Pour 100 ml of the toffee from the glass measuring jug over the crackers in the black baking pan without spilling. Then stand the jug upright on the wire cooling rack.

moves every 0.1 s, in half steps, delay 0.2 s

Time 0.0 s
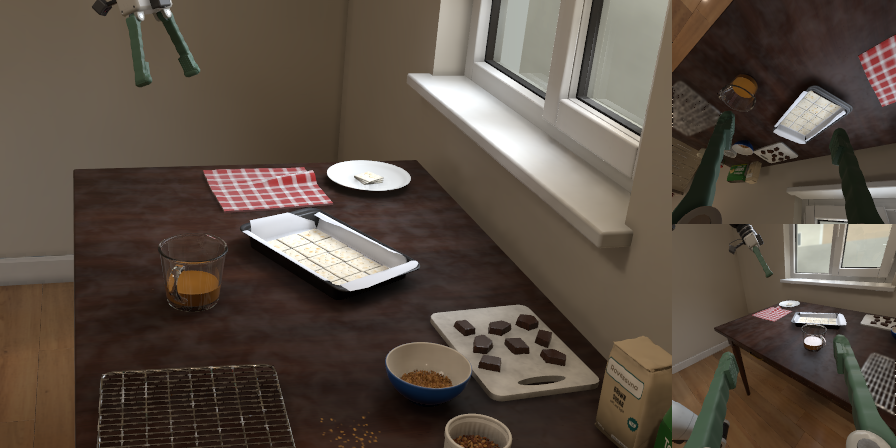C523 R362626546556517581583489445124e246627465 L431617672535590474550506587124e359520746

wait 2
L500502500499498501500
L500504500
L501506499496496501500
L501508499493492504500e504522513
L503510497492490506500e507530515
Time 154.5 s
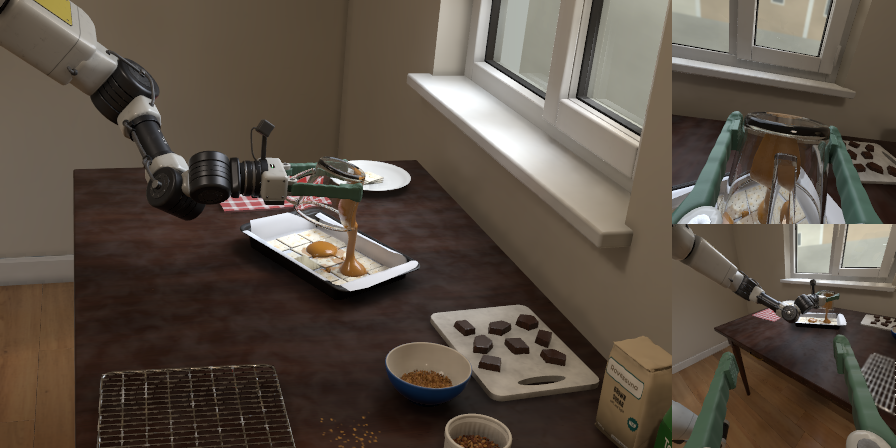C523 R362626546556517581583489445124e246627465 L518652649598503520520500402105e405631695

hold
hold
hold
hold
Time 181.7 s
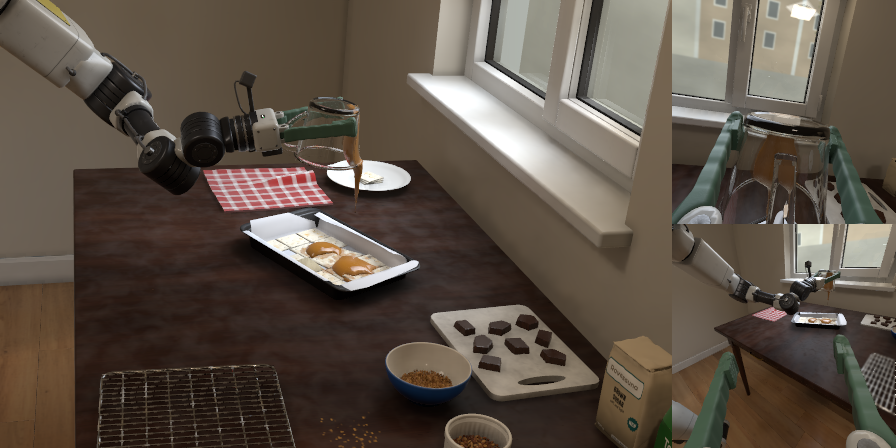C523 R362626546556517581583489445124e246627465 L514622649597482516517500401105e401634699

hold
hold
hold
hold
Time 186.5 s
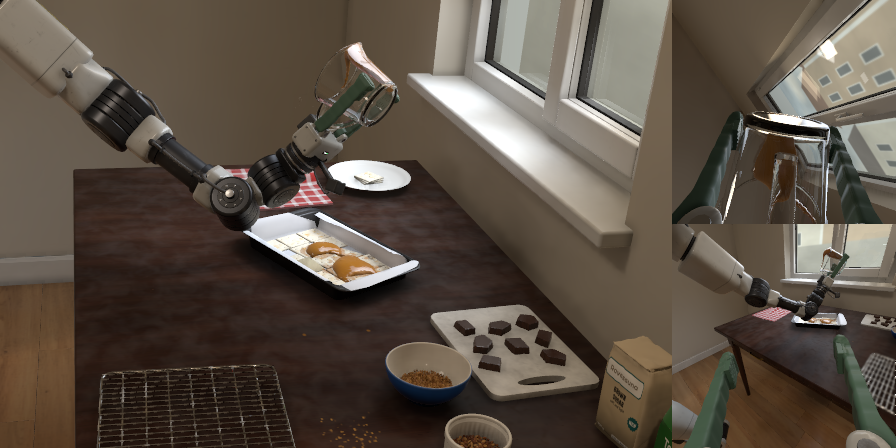C523 R362626546556517581583489445124e246627465 L527606644570428497541536584105e409633665

L491552530534476525500e479508599
L486552531533478526500e478498598
L485552527533480526500e479492588
L486540523529484522500e484488571
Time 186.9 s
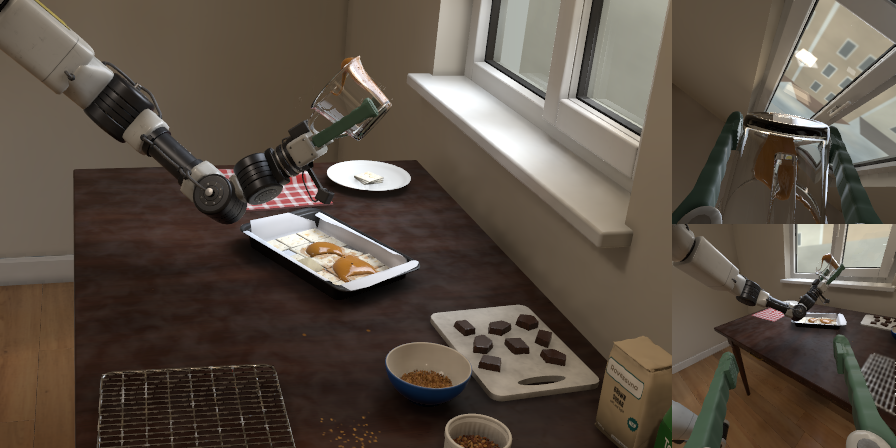C523 R362626546556517581583489445124e246627465 L526617650581442496517518597105e405635684

L488528519522490518500e490488554
L493512510513494510500e493490530
L497502503e500496508
hold
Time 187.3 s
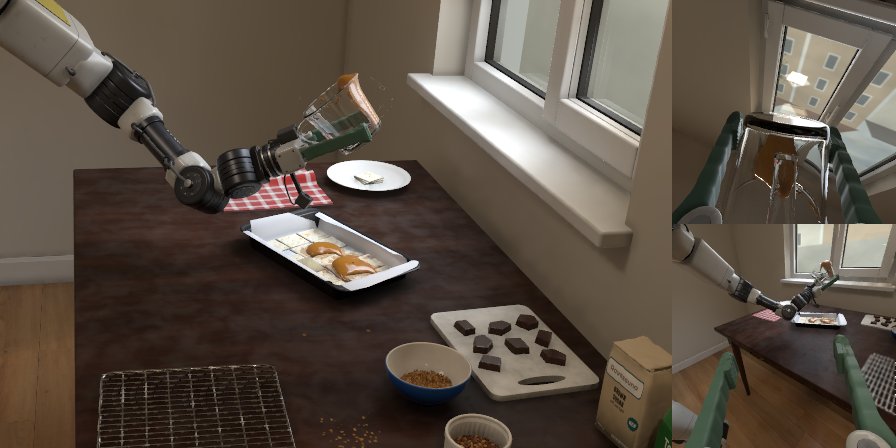C523 R362626546556517581583489445124e246627465 L523626655589455496505500600105e401633700

L501496499499500501500
hold
hold
hold
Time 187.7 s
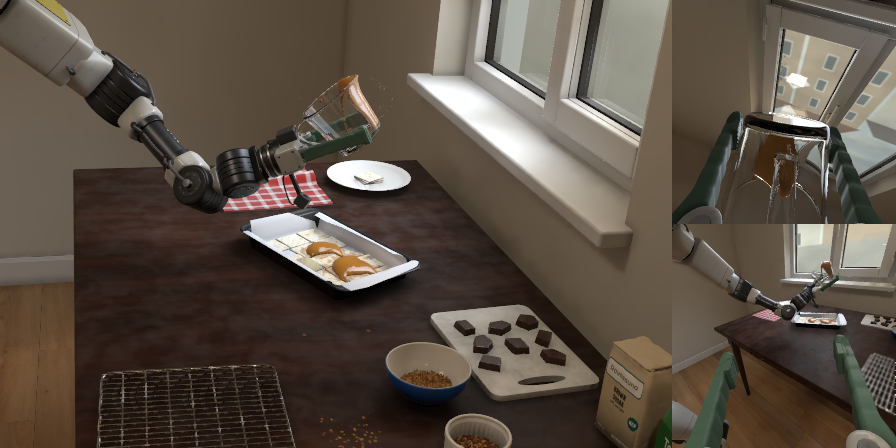C523 R362626546556517581583489445124e246627465 L523626655590456496505500600105e401633700

hold
L500496503
hold
hold
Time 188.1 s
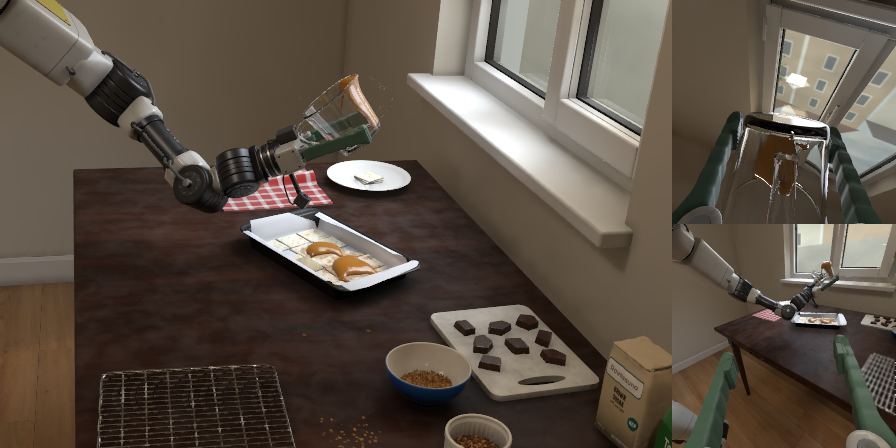C523 R362626546556517581583489445124e246627465 L523626655590456496505500600105e401633700

L500498500
hold
hold
hold
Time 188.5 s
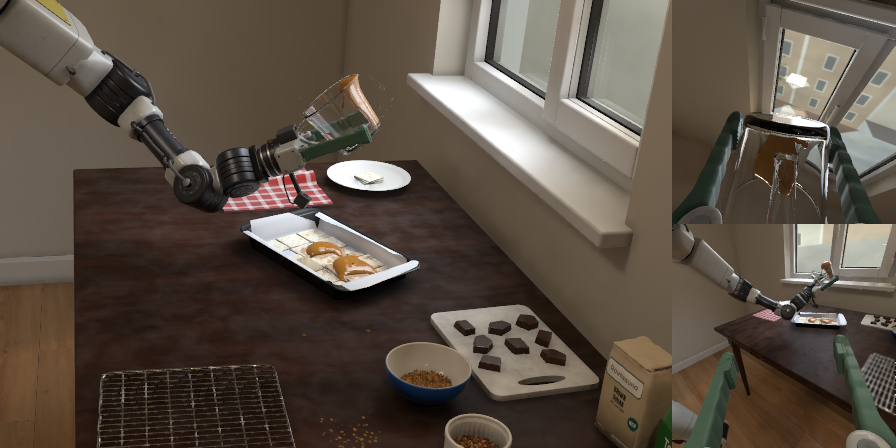C523 R362626546556517581583489445124e246627465 L523626655590456496505500600105e401633701

hold
hold
hold
hold
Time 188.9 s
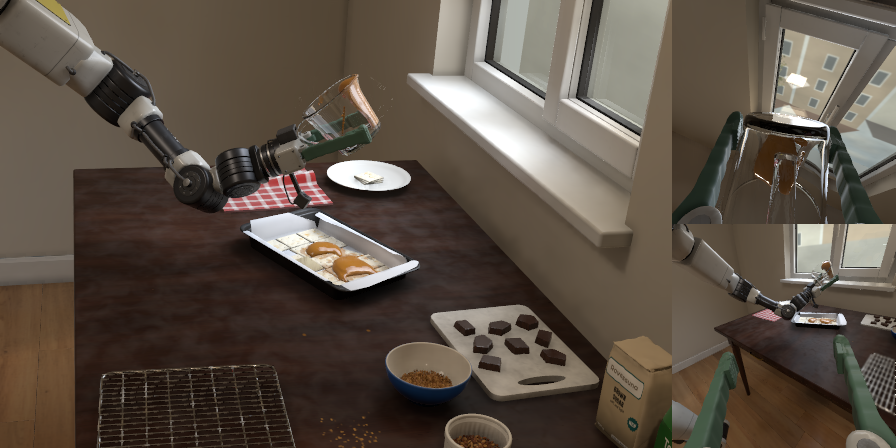C523 R362626546556517581583489445124e246627465 L523626655590456496505500600105e401633701

hold
hold
hold
hold
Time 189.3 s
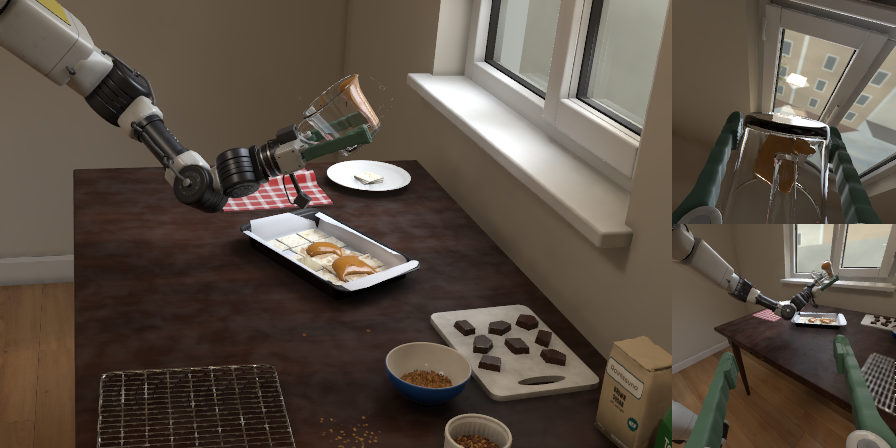C523 R362626546556517581583489445124e246627465 L523626655590456496505500600105e401633701

hold
hold
hold
hold
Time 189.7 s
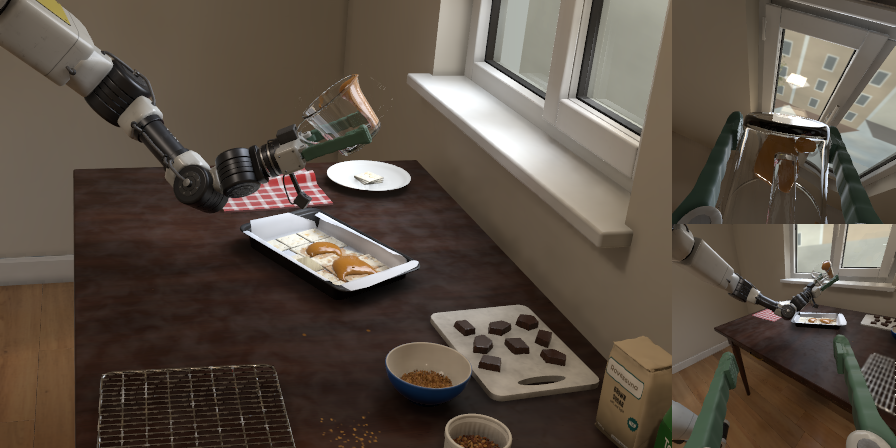C523 R362626546556517581583489445124e246627465 L523626655590456496505500600105e401633701

hold
hold
hold
hold
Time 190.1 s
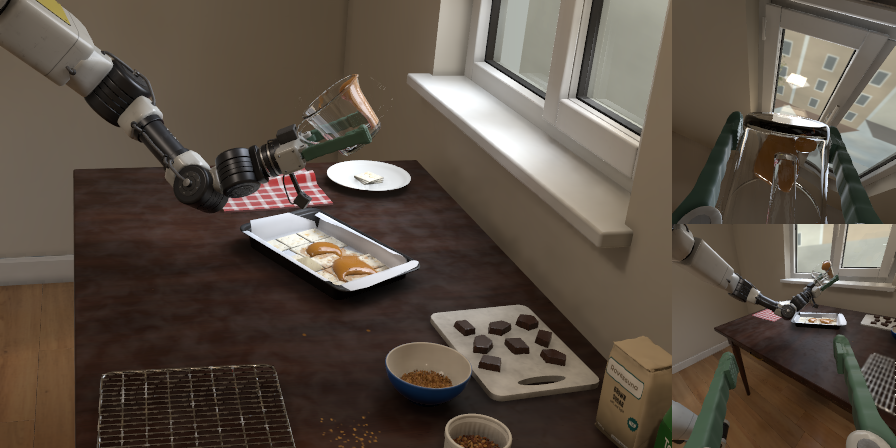C523 R362626546556517581583489445124e246627465 L523626655590456496505500600105e401633701

hold
hold
hold
hold
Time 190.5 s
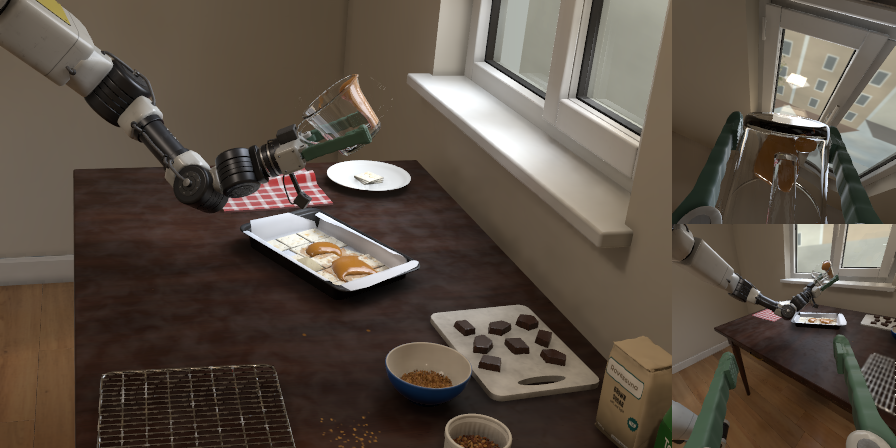C523 R362626546556517581583489445124e246627465 L523626655590456496505500600105e401633701

hold
hold
hold
L499498496
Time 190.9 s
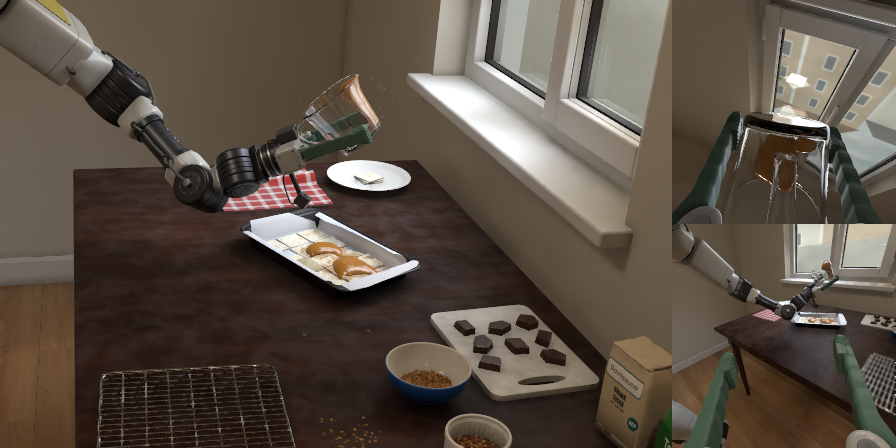C523 R362626546556517581583489445124e246627465 L523626655590456496505500600105e401633701

L493502476500504506500
L484508451502508510500
L475514428502512516500
L467520410502516518500
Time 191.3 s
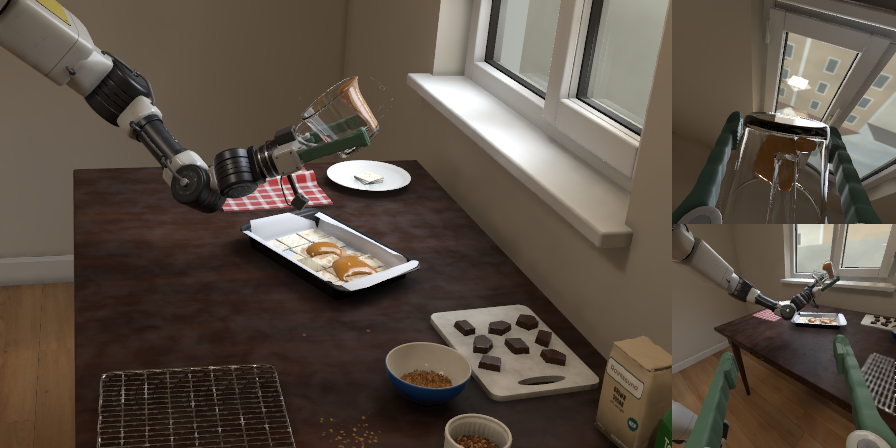C523 R362626546556517581583489445124e246627465 L522627652591458494507500600105e401633701

L464522402502516518500
L464522399503516517500
L466522400505518518500e506498491
L466522400505518518500e508496491
